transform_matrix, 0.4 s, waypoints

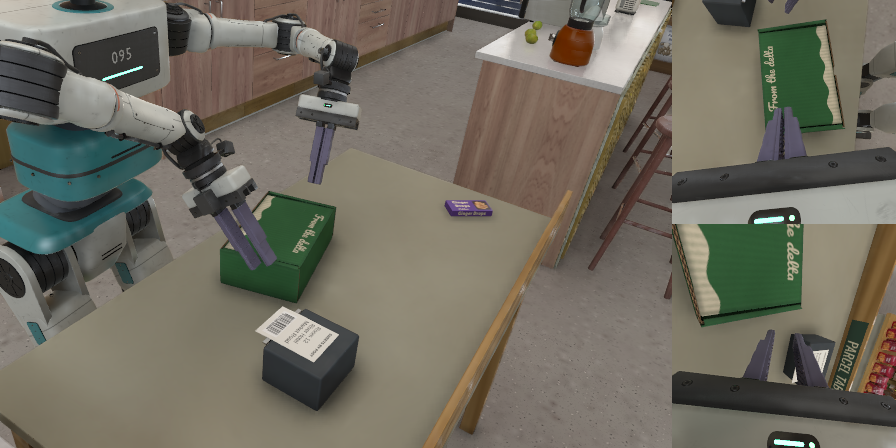R 492 -58 933, 59 6 -81, 81 -2 59, 30. L 462 200 977, 11 -48 -87, -98 -21 0, 3. Base. Camera 919 -759 1543, -32 78 -54, 89 44 10
right matrix: -0.018 0.808 0.589 0.492 0.998 -0.024 0.063 -0.058 0.065 0.589 -0.806 0.933; gripper: 0.030
left matrix: 0.180 -0.978 0.107 0.462 -0.850 -0.209 -0.484 0.200 0.496 -0.004 -0.869 0.977; gripper: 0.003
base: 0.000 0.000 0.000

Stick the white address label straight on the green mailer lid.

right matrix: 0.092 0.573 0.814 0.527 0.996 -0.052 -0.076 -0.142 -0.002 0.818 -0.575 0.907
left matrix: 0.179 -0.978 0.107 0.463 -0.849 -0.209 -0.485 0.199 0.497 -0.004 -0.868 0.977; gripper: 0.007
